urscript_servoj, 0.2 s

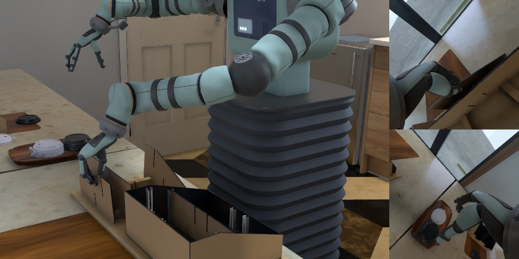R joints 24 81 -20 123 80 -80 70, 443 -345 277, 0 0 -100, 100 0 0, 81, tips 13 -10 103, 18 89 104, 3 90 105. L joints 62 24 -69 66 56 -73 86, 582 67 91, -9 -1 -100, -100 -4 9, 0, tips 14 -33 104, 21 -43 106, 3 -44 105. Torso joints 318. Base. Camera 954 1116 556, -50 -81 -30, -85 52 0
servoj([0.4120, 1.4159, -0.3429, 2.1499, 1.3977, -1.3887, 1.2201]) # right
rq_move(0) # right
set_thumb([0.013, -0.010, 0.103]) # right
set_index([0.018, 0.089, 0.104]) # right
set_middle([0.003, 0.090, 0.105]) # right
servoj([1.0870, 0.4163, -1.1964, 1.1560, 0.9760, -1.2658, 1.5021]) # left
rq_move(255) # left
set_thumb([0.014, -0.033, 0.104]) # left
set_index([0.021, -0.043, 0.106]) # left
set_middle([0.003, -0.044, 0.105]) # left
set_torso([0.318])
set_base([0.000, 0.000, 0.0000])

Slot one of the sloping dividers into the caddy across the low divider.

servoj([1.0906, 0.4239, -1.1917, 1.1718, 0.9857, -1.2809, 1.5065]) # left
set_thumb([0.015, -0.049, 0.098]) # left
set_index([0.018, -0.035, 0.102]) # left
set_middle([0.003, -0.038, 0.103]) # left
